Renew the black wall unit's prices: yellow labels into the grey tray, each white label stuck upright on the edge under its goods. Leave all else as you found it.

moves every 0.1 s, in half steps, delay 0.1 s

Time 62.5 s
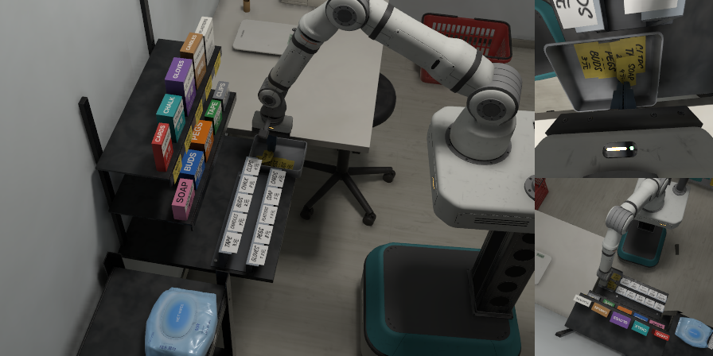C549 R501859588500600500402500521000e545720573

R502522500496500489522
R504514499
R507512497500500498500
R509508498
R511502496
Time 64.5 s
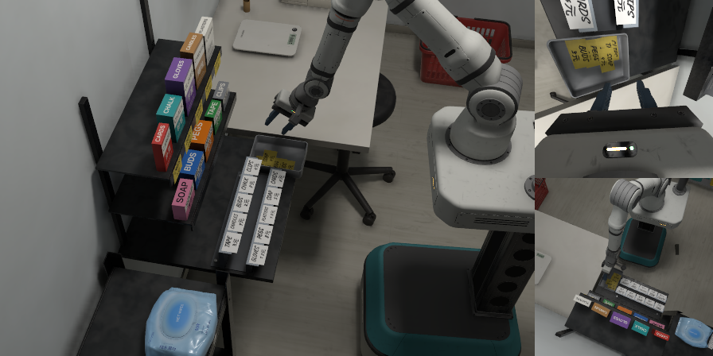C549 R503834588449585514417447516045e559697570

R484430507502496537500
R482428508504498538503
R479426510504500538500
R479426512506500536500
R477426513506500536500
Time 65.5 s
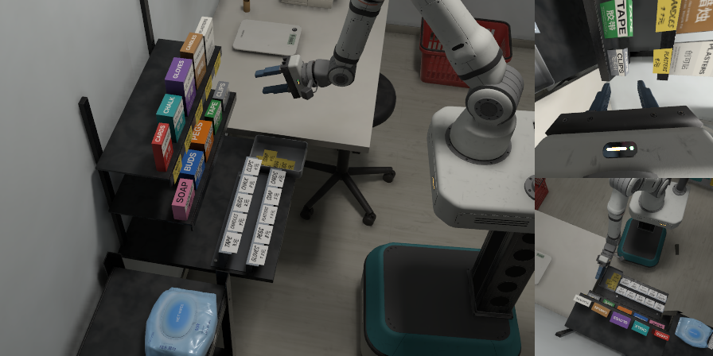C549 R492795594407532518469405506048e570688572

R468436513506500538500
R464444515508500539500
R452464514508500539500
R444484512506500536500
R446500511505500526500
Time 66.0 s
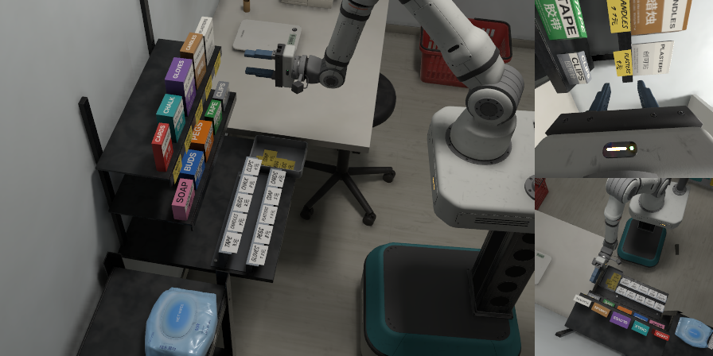C549 R481782597402498519502400500048e565693575

R455502509502500517500
R472502506502500511500
R483502502
R491500502502500502500
R496498501
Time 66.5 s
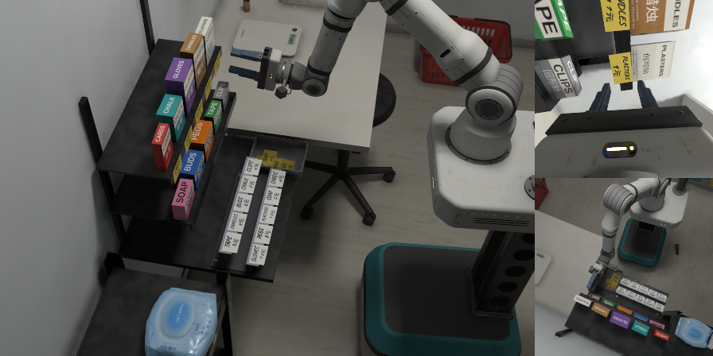C549 R472782599403486519514401498048e557703576

hold
hold
hold
R487500501
R470500506
R464498506
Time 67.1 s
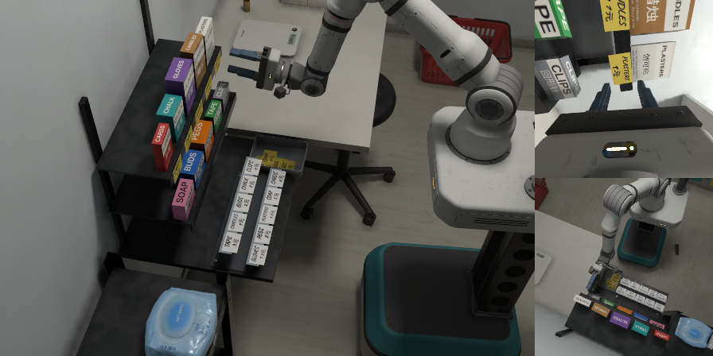C549 R471782599403486519514401497048e557703576

R466496507
R476494505
R487492501
R500492500
R506492499
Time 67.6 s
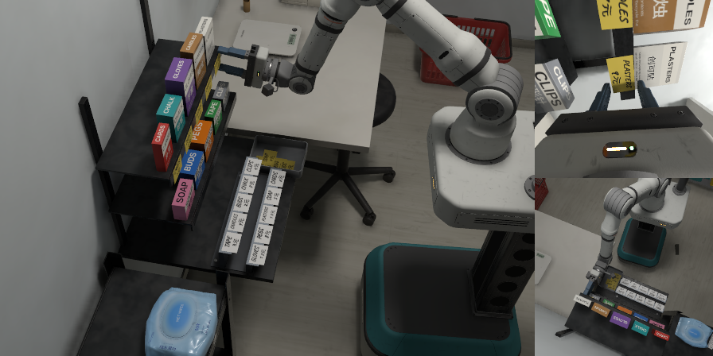C549 R464781600403486519514401497048e555705576

R511494498
R513494497500500500490
R513492497
R513496499500500500478
R506502499
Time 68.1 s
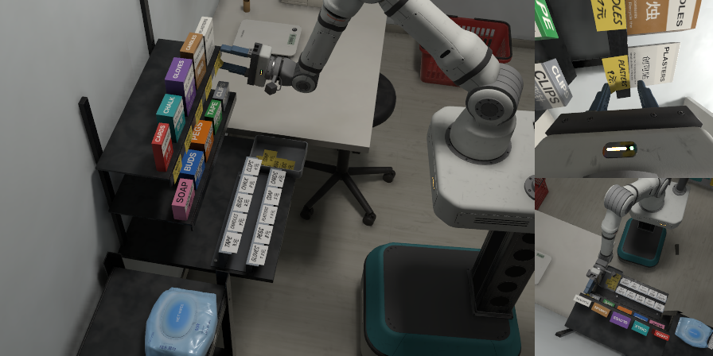C549 R466779600403486519514401497046e557703575

R502506500500500500477
R500510500
R500512500
R498514500
R498514500500500500486
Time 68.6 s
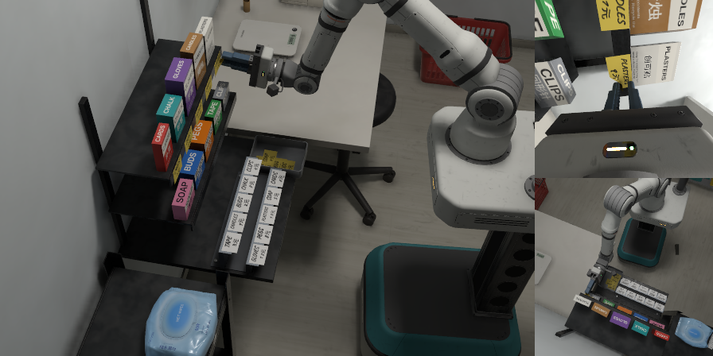C549 R467781600403486519514401497014e556704576

R498510500
R498506502
hold
R500500500498502502500
R500502500498506502500
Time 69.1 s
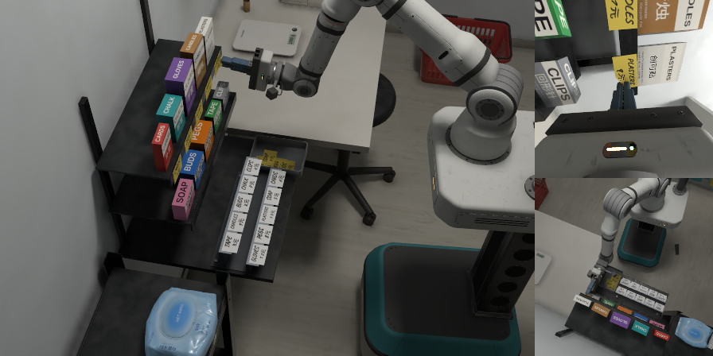C549 R467784600403486519514401496000e555706576

R500502500498510500500
R500502500496516499500
R500502500496522499500
R500500500498522502500
R500500500498516502500
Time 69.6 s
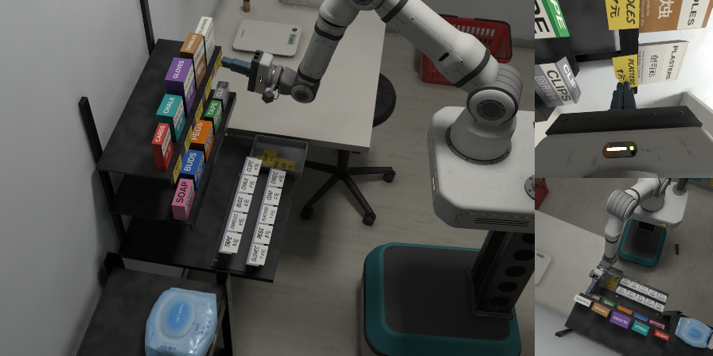C549 R467784599406485530514401495000e553706572

R502500498496508499500
R504500499
R507500495
R510500494498500502500
R505500495
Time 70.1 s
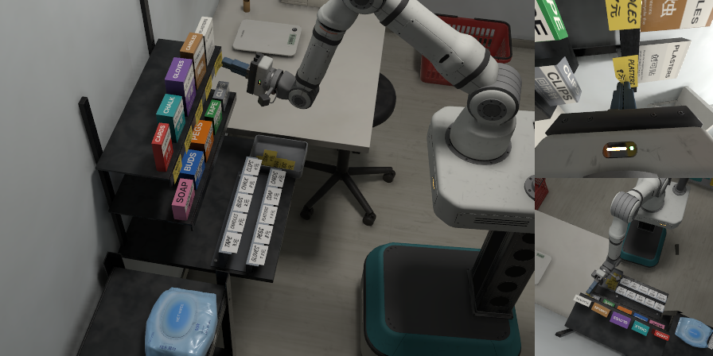C549 R468784599408486537513401494000e552705568

hold
hold
R505500497
R510500494
R514498491500498500500
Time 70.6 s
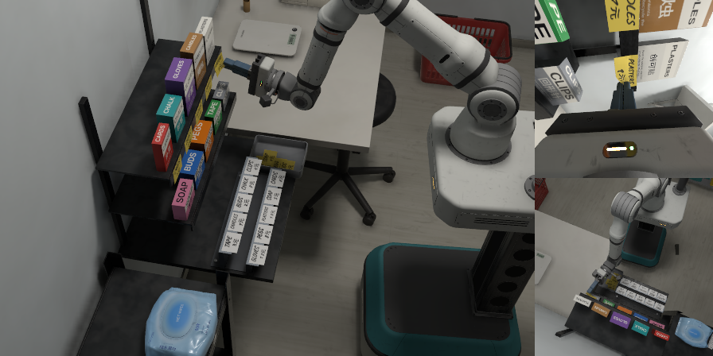C549 R469784598408486537513401495000e552705568

R518498492500496500500
R524500493496498491500
R528502494492498480500
R535508491490498471500
R541520491489498467500
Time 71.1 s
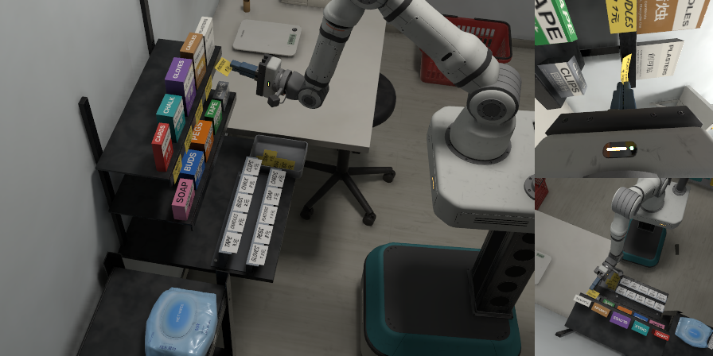C549 R474784596407493536507400498000e556700567

R541532491487496464500
R539538490486496462500
R539546490486496460500
R538554488488494461500
R536562487488494462500
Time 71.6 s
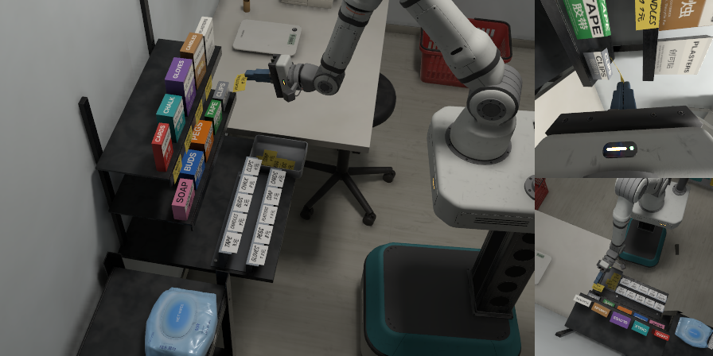C549 R484792594409527532475404509000e566689566

R535564489488494462500
R535568489488492461500
R533570489488492461500
R529574490490494461500
R525572491490494461500
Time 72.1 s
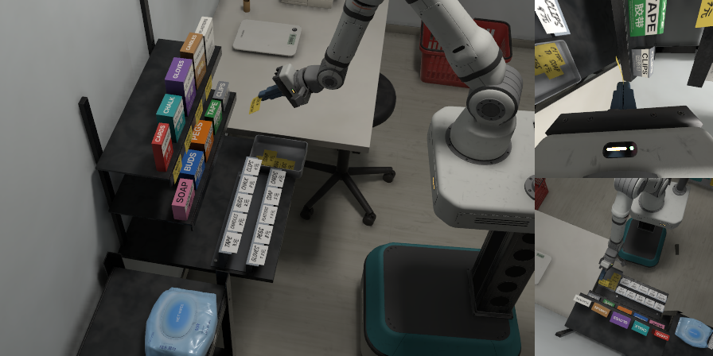C549 R494810591422559521443419516000e568688568

R522568493492496461500
R518566494496500460500
R514564493498500461500
R511562494498500461500
R509550498495500468500
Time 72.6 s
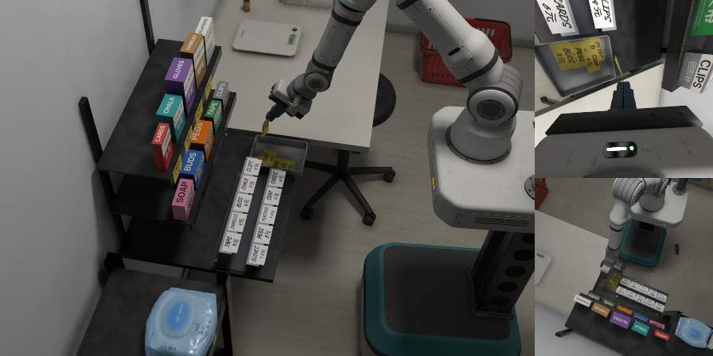C549 R499828588447584516418445518000e562693568

R505538497493500474500
R502534498493498478500
R500538500493498476500
R500546502490500471500
R498546502490500469500
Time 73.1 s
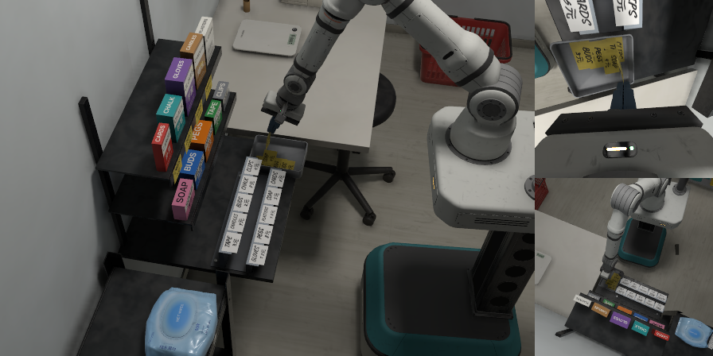C549 R500839588470595510407468519000e556701569

R496536501491500475500
R496522501493500486500
R498510500495500493500
R500504500
R500502500
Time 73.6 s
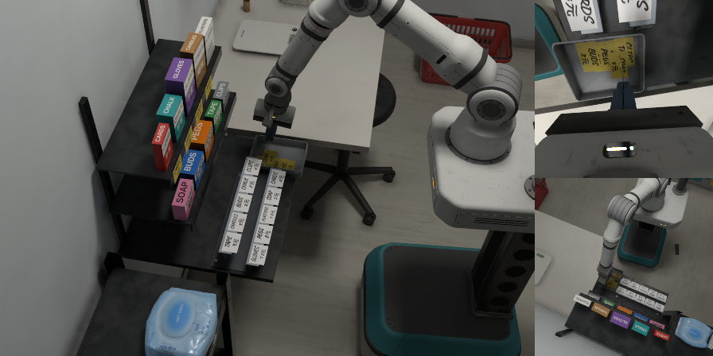C549 R499848588488599503403487521000e550709571

hold
hold
R500498500
hold
hold
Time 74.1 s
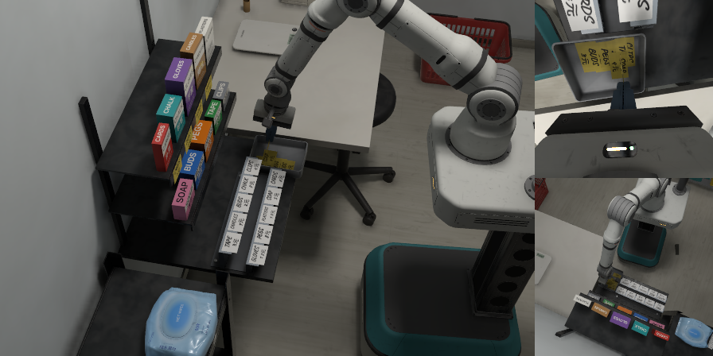C549 R499848588488599503403488521000e550710572

R500498500
hold
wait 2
R502522498
R507544497498498498500
R520544494499498496500
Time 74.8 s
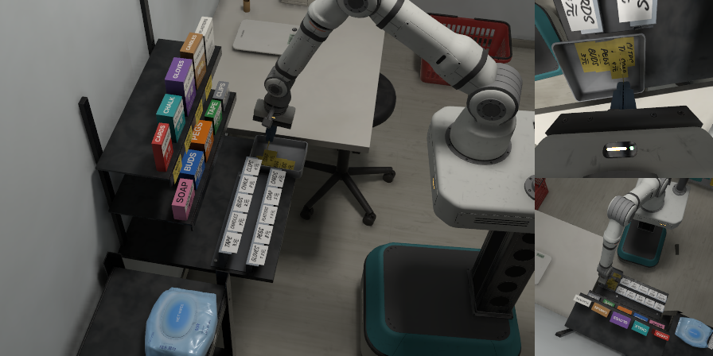C549 R499849588488599503403487521000e550711572

R534528493499500494500
R541520491498500491500
R534520493496500489500
R526524495496500483500
R517524498497500477500
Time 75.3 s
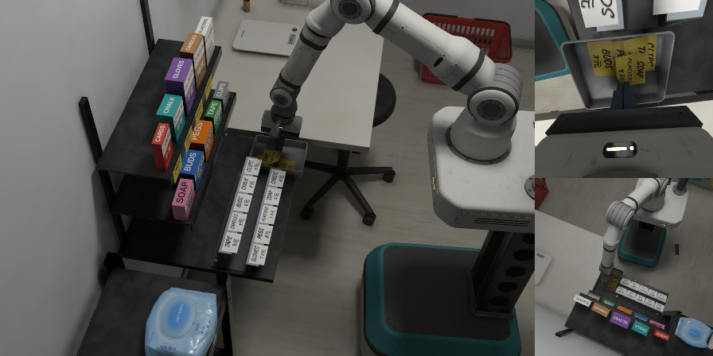C549 R507858586495600501402494520000e547715573

R507524497498500481500
R502520498499500487522
R504514499
R506514499
R506506499
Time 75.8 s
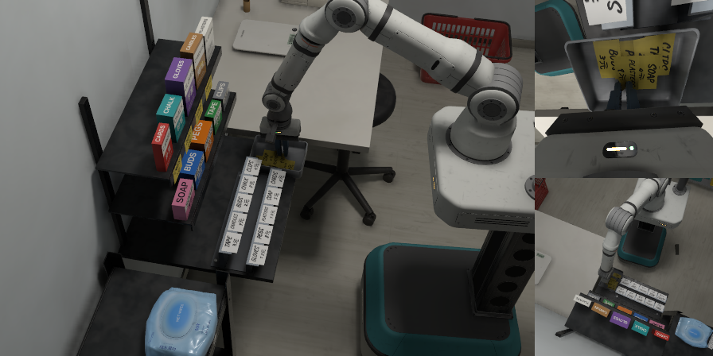C549 R509862586508600499402508520012e544722573

R511504498
R509504498
hold
R504504499
hold
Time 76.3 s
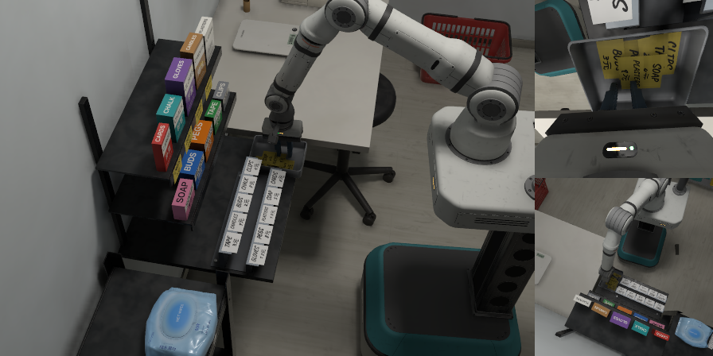C549 R510862586507600499402507520022e545721573

R504502499500500500500
R504492499502500511500
R502480498503500521500
R500460500508500530500
R500448502511500533508
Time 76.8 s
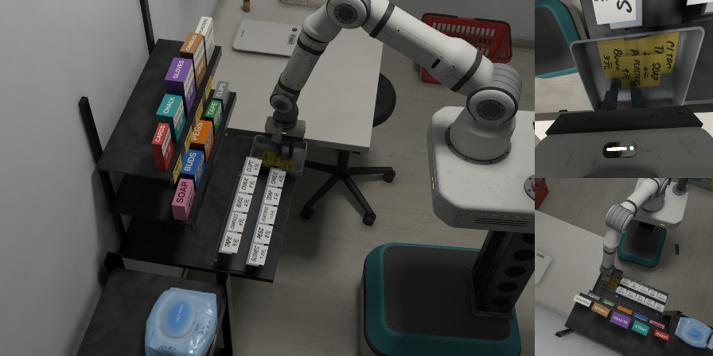C549 R511861585500600501402500520022e546717573

R500444500512500531500
R501448494510500531515
R499446494510500531500
R497440495511500533505
R491434494509498535500
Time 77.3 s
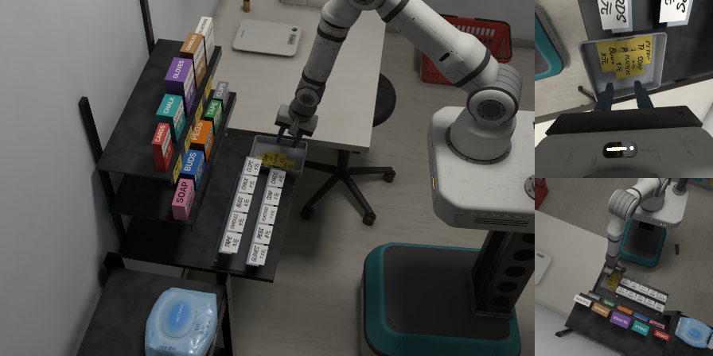C549 R511847585471595510406470519037e554703570

R488434491504496536504
R484434490502496537500
R480432489502498537500
R474430488504498538500
R472428486504498538503
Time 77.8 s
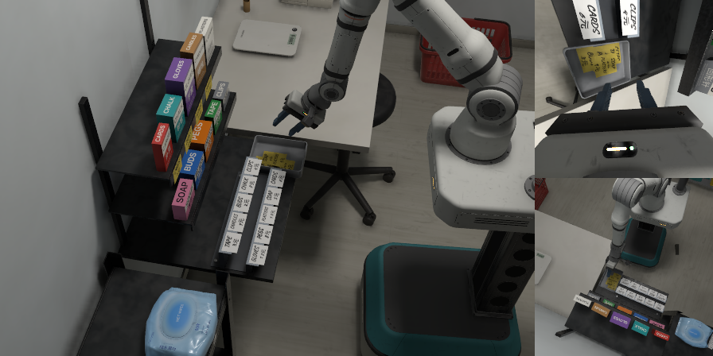C549 R507830583442580513421440515045e563693568

R468426487504498538500
R464426486506500538500
R463426484506500536500
R461424483506500536500
R458424485508500539500
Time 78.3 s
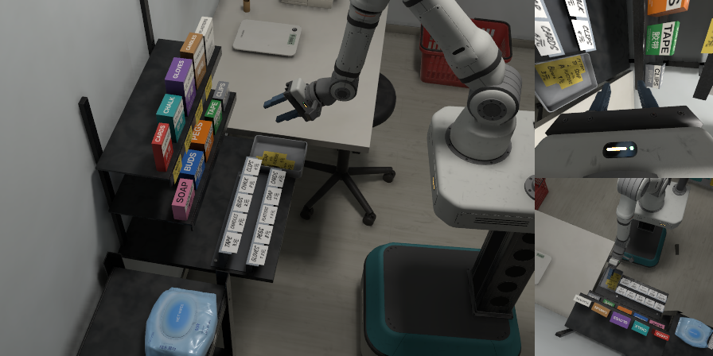C549 R499810579419556516445417511048e567687564

R458428485508500539500
R456430484506500536500
R456430484506500536500
R456434488508500539500
R453440490508500539500
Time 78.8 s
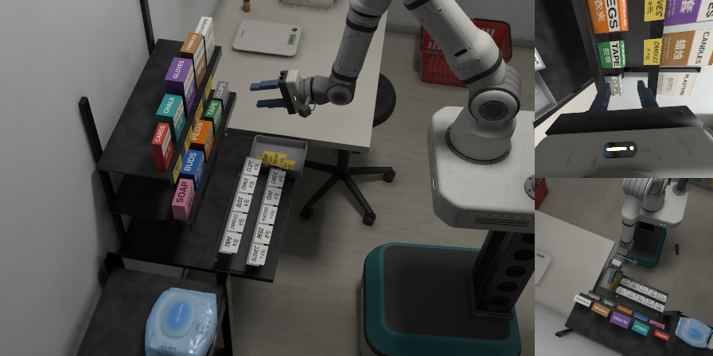C549 R488791575405525519475403505048e566687559

R446458494508500539500
R440476501506500536500
R441494505506498530500
R449500507503500521500
R466502507503500513500
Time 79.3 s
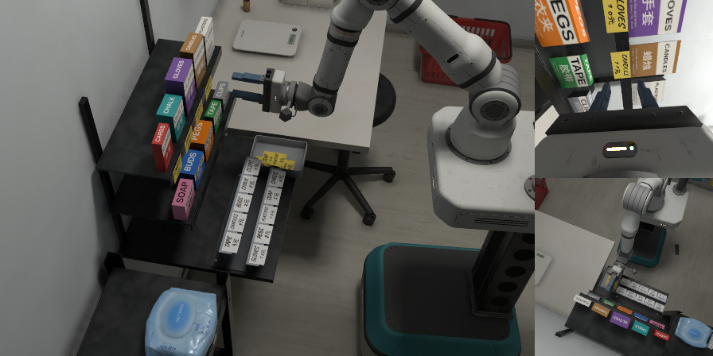C549 R474782574402493519507400499048e556697558

R479502503503500507500
R489502504501500504500
R495500503
hold
R500498500
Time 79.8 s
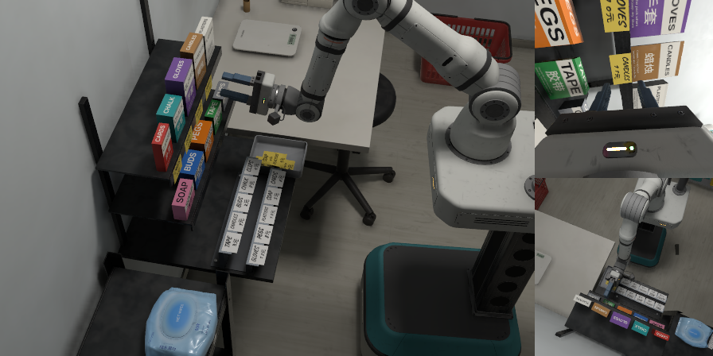C549 R468782575403485519514401497048e552702559

hold
hold
R498500500
R485500503
R470500506
R463500508
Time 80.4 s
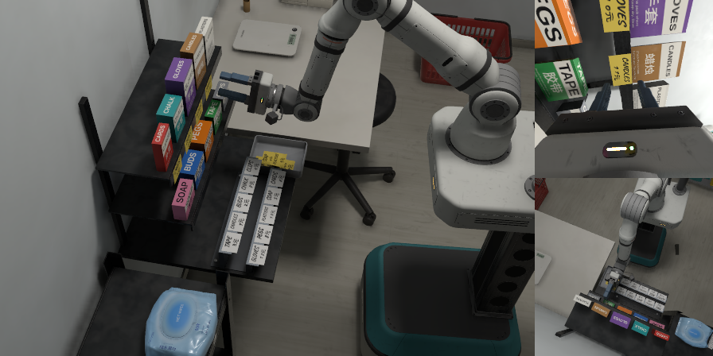C549 R466782576403485519514401497048e552703559

R466498507
R476494505
R489492502
R500492500
R506492499
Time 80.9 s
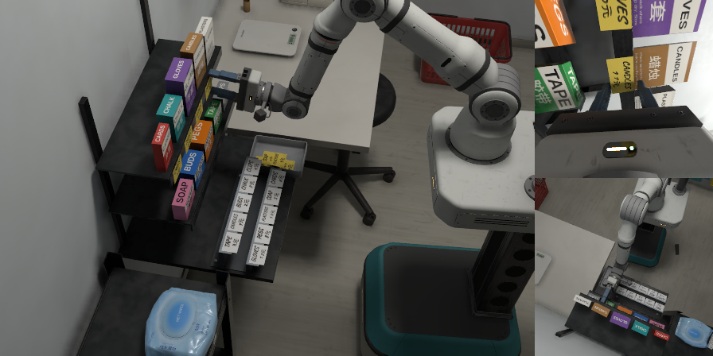C549 R459781577403485519514401497048e551704559

R511494498
R513494497500500500490
R513492497
R511496498500500500478
R506502499
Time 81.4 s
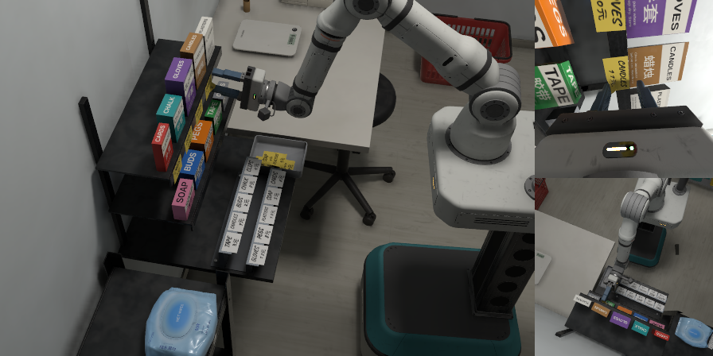C549 R462780576403486519514401497041e552702559

R502506500500500500477
R500510500
R500510500
R498514500
R498514500500500500486
